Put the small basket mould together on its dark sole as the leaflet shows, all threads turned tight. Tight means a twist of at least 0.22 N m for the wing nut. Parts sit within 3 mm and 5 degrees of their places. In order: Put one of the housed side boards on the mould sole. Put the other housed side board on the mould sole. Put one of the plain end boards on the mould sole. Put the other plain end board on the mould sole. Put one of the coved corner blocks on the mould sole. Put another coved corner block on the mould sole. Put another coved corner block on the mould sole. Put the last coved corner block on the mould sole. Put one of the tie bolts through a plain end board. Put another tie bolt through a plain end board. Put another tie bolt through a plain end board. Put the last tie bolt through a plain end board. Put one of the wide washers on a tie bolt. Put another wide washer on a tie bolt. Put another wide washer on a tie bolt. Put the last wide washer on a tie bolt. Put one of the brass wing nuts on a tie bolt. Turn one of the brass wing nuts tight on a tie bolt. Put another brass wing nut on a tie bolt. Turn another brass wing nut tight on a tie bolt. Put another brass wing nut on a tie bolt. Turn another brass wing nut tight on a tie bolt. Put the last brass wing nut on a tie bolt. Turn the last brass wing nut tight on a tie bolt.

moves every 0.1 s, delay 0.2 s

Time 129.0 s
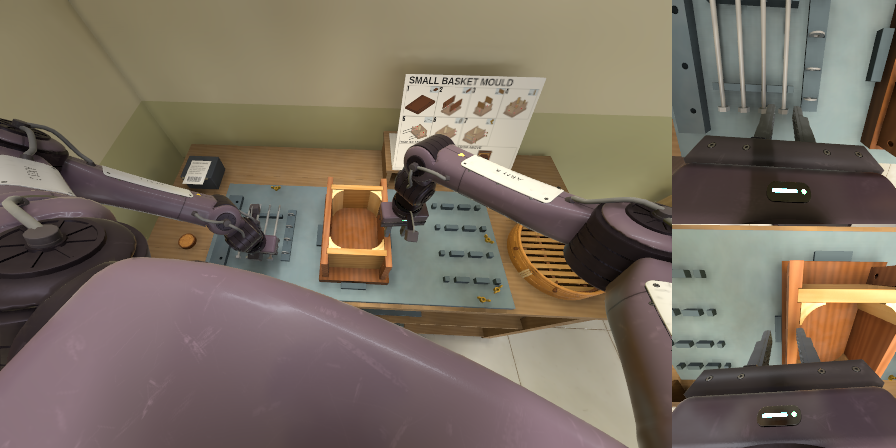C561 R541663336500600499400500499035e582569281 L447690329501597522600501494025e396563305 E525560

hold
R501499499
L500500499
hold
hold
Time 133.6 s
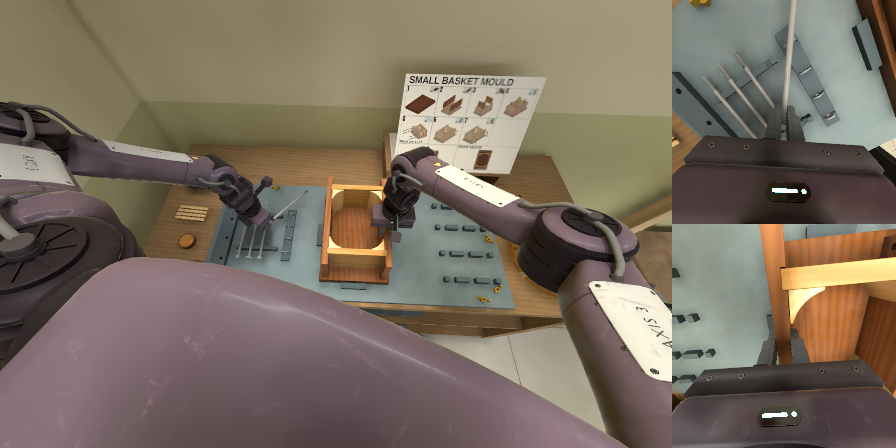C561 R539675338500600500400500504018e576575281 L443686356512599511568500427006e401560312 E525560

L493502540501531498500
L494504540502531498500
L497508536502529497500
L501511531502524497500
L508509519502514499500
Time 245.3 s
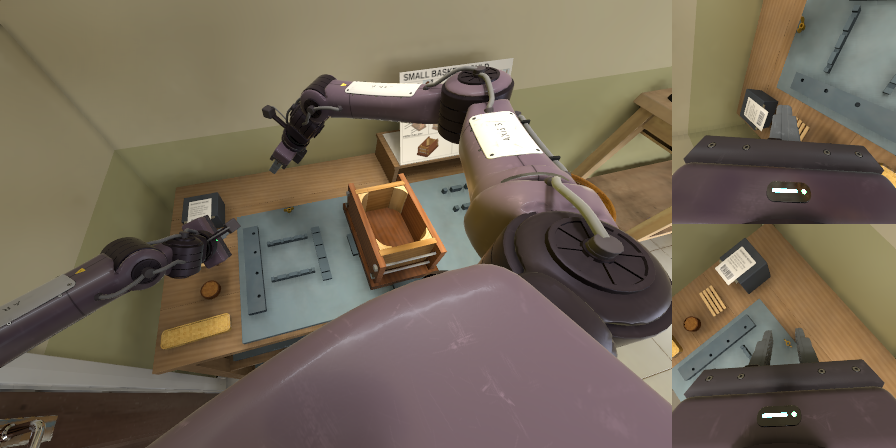C556 R455636392447583518533500595032e555557342 L426647341493572569545564438000e389569233 E465556

R500499498500500500500
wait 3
R501499499
hold
R501499499
hold
hold
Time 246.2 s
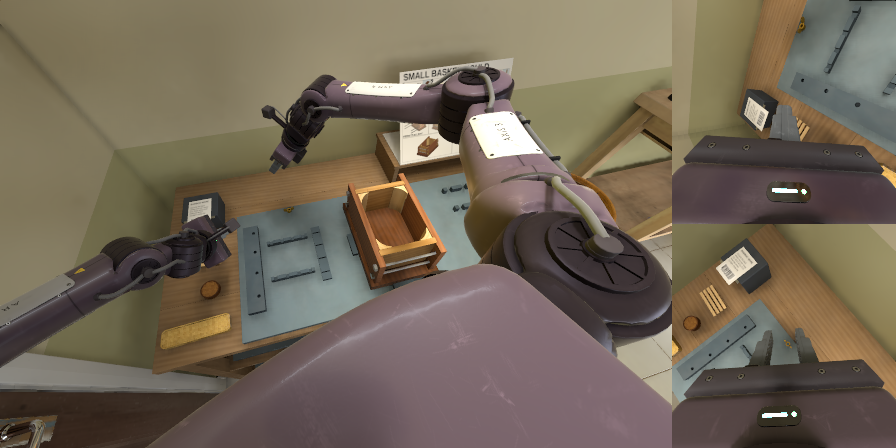C556 R455636392447583518533500595032e555557342 L426647341493572569545564438000e388569233 E465556

R500513499
R500528499
R501541498
R501548498500500500497
R501552498
R500551499
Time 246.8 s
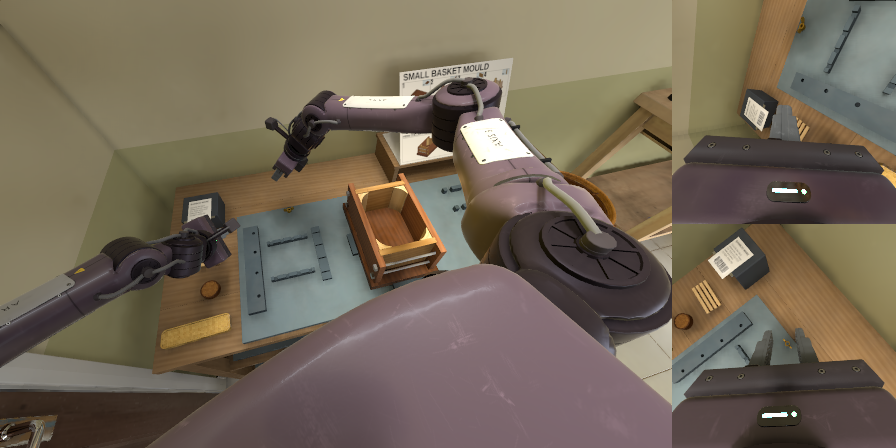C556 R455650392447583518533500595032e551565341 L426647341493572569545564438000e388569234 E465556

R501545498
R501537498501500500500
R501526499
R500517498
R500509498
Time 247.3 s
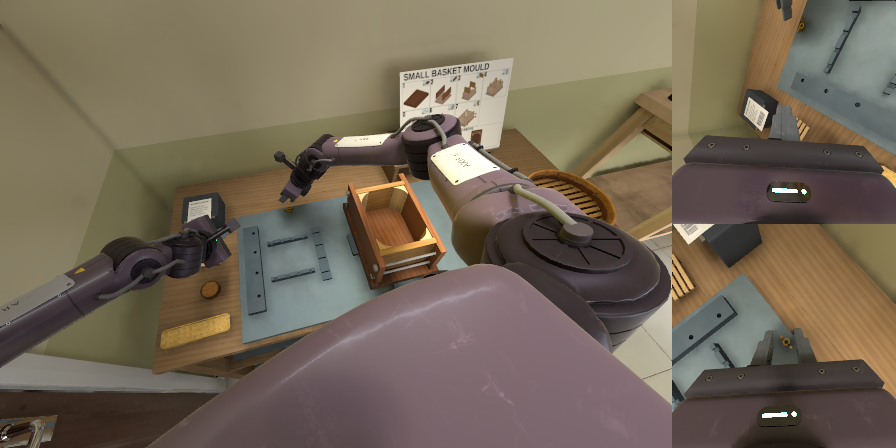C556 R456675392447583518532500595029e542577338 L426647341493572569545564438000e389569233 E465556

R501505498
hold
hold
R500499499
R500499499
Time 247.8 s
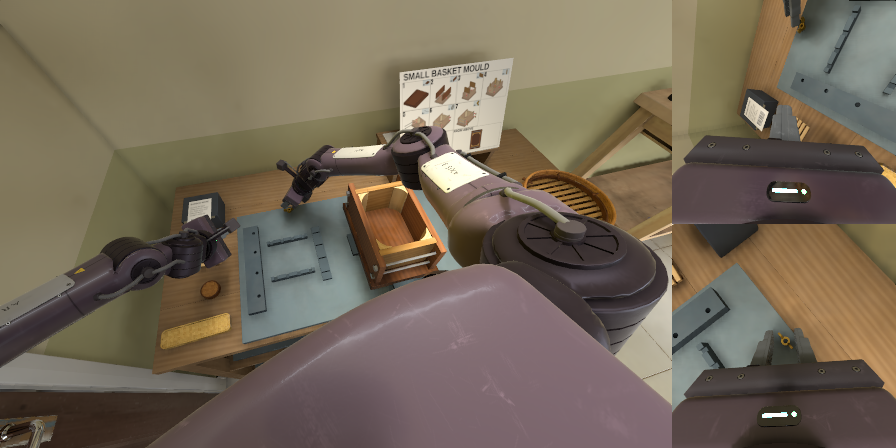C556 R456679392447583518532500595029e541579337 L426647341493572569545564438000e389569233 E465556

hold
hold
R500508498500500500513
R501517498
R501515497
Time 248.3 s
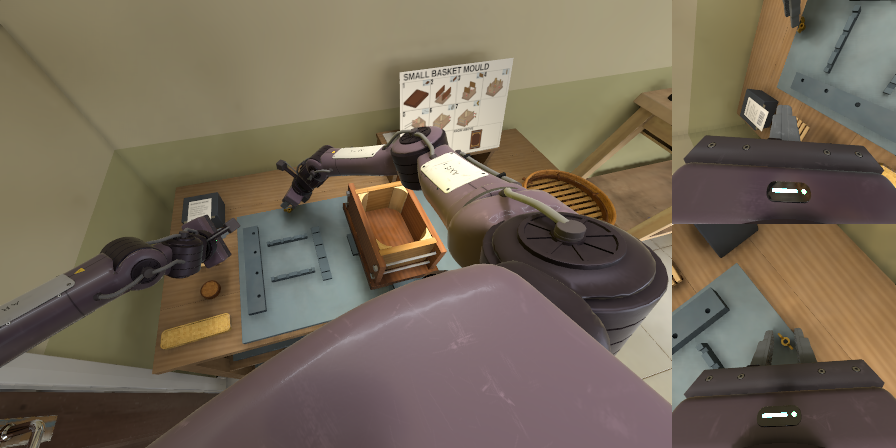C556 R455681392447583518533500595029e539580336 L426647341493572569545564438000e388569233 E465556

R500508498
R500505498
R501506498
R502507499
R501508498
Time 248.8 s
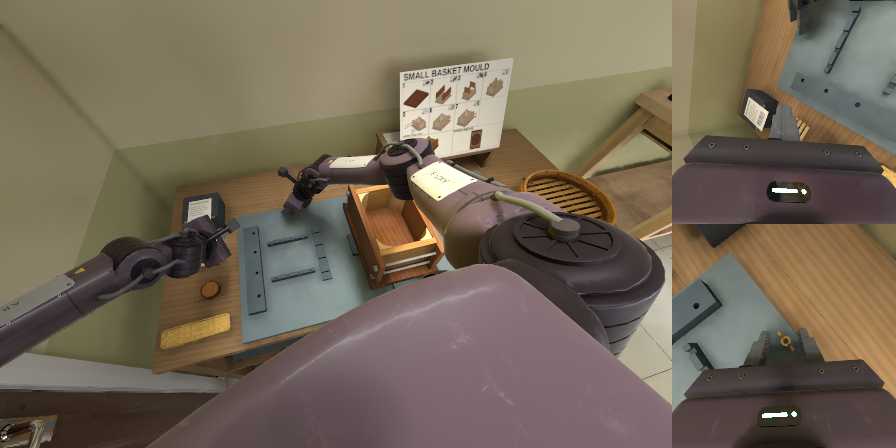C556 R456687392447583518532500595042e536584334 L426647341493572569545564438000e389569233 E465556

hold
hold
hold
R501499498501500500460
R501499498501500500460
R501499498500500500460
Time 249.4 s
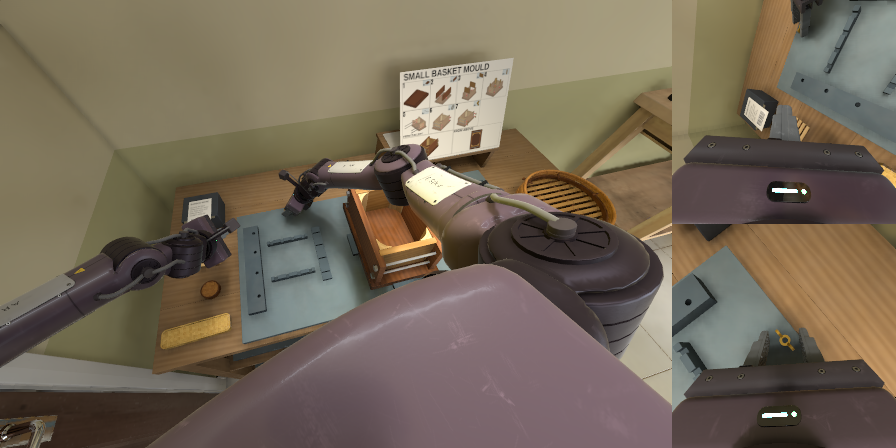C556 R456689392447583518532500595042e534586333 L426647341493572569545564438000e389569233 E465556

hold
R500498498500500500466
hold
hold
hold
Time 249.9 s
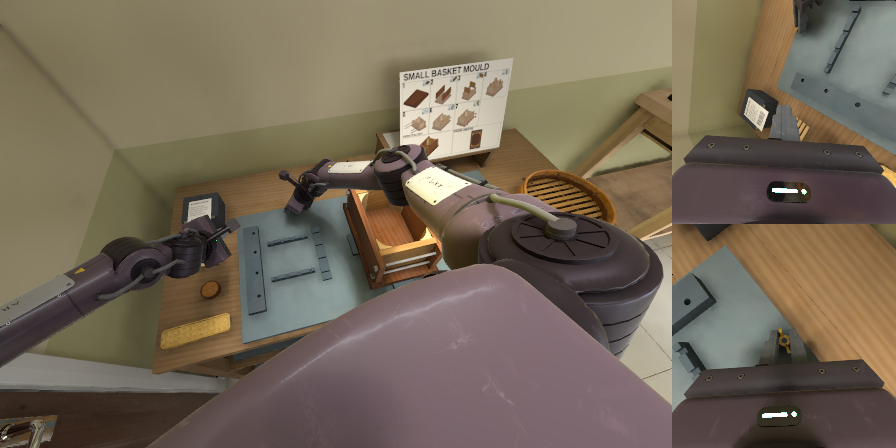C556 R456689392447583518532500595014e534586333 L426647341493572569545564438000e389569233 E465556

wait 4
R501484498 L500484499
R501468498 L500472499
R502453499 L501478498
R501445498
R500441499
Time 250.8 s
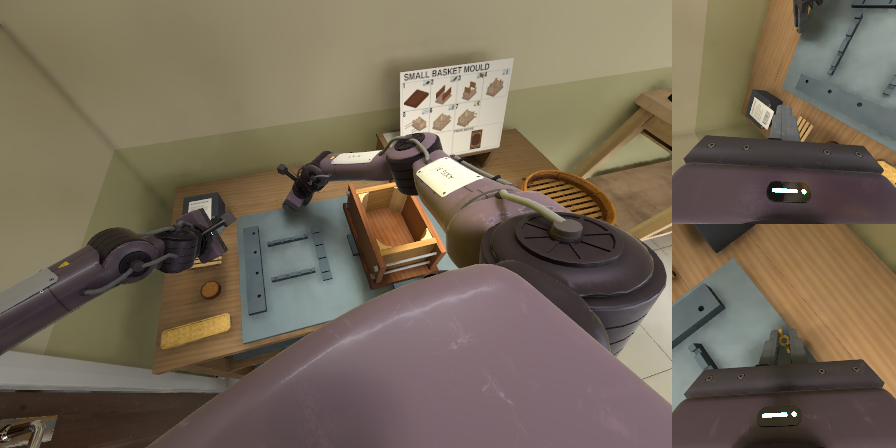C556 R456678392447583519533499595014e542578337 L426640341493572569545564438000e387566232 E465556

R499441499
R500442499
R500441498
R500441498
R500443499
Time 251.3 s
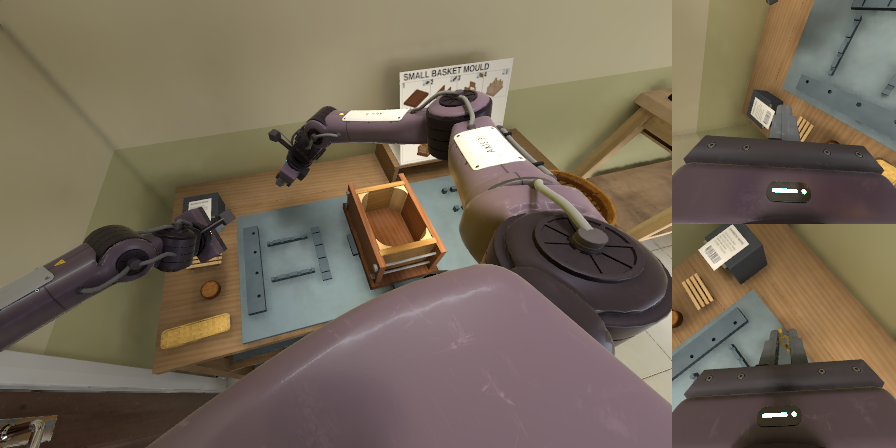C556 R456646392447583519533499595014e554563341 L426640341493572569545564438000e387566233 E465556

R500455499
R499469498e497485502
R499484498
hold
hold
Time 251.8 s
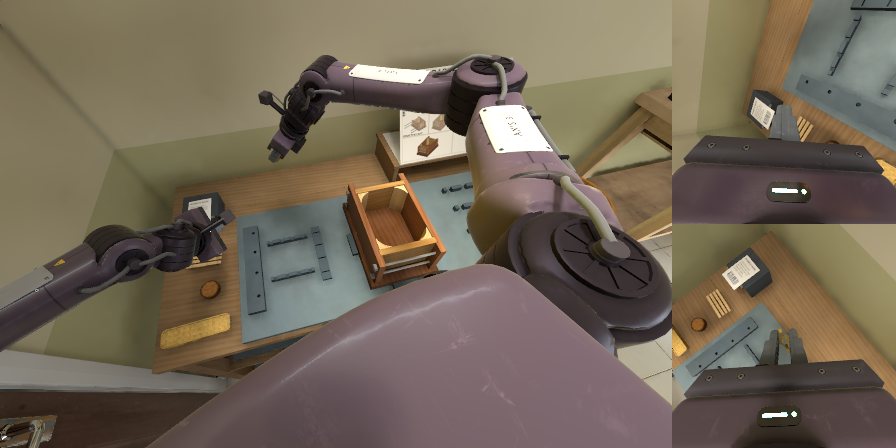C556 R456625392447583519532500595014e557553342 L426640341493572569545564438000e387566233 E465556

L500499499
B500499500
B498494498
B496485494
B493474490
R506499501 B490464486
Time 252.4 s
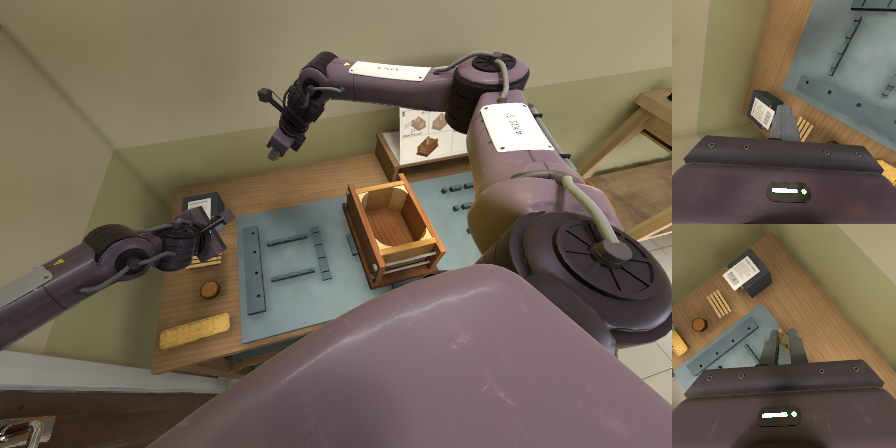C556 R456625392447583519532499595014e560553342 L426640341493572569545564438000e390566234 E465556

B488456482
B486450480
B485446479
B484445479
B485446479
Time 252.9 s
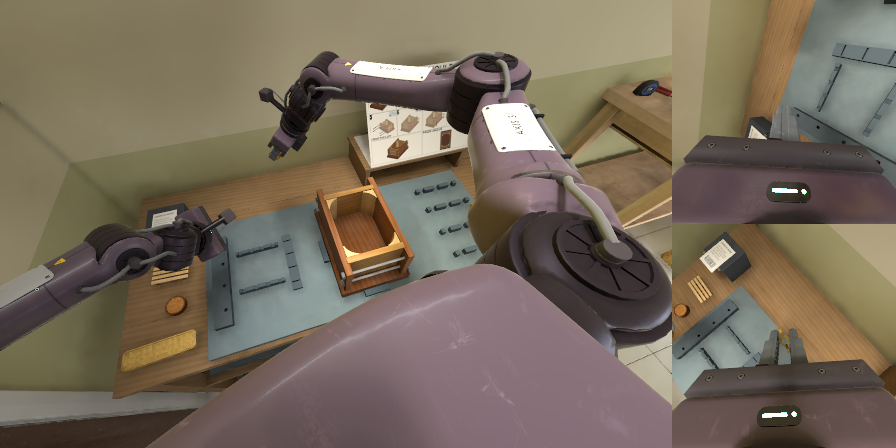C556 R456625392447583518533500595014e561553342 L426639341493572569545564438000e391566235 E465556

B486449480
B487455482
B489462484
B492470488
B494480492
